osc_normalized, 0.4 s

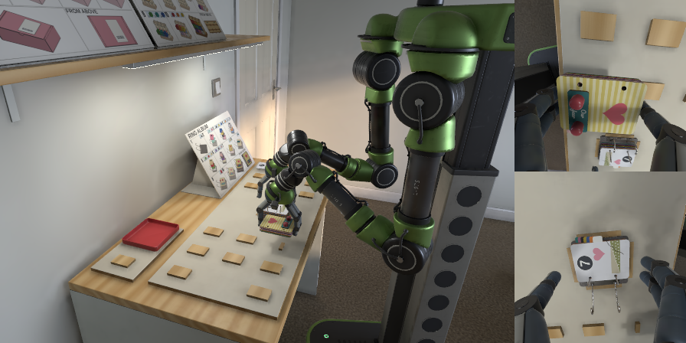R 391 -190 896, 0 0 -100, -96 28 0, 114, tips 0 -66 145, 12 65 147, -12 65 147. L 383 36 914, 0 0 -100, 96 -28 0, 97, tips 0 58 146, 12 -57 147, -12 -57 147. Base. Camera 403 982 1515, 5 -91 -40, -100 -6 1

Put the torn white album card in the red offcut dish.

[-0.007, -0.010, -0.172, 0.017, 0.012, 0.014, -0.81, 0.000, 0.000, 0.000, 0.000, 0.000, 0.000, 0.000, 0.000, 0.000, 0.000, 0.000, 0.000, 0.000, 0.000, 0.000, -0.31, 0.000, 0.000, 0.000, 0.000, 0.000, 0.000, 0.000, 0.000, 0.000, 0.000, 0.000, 0.000]
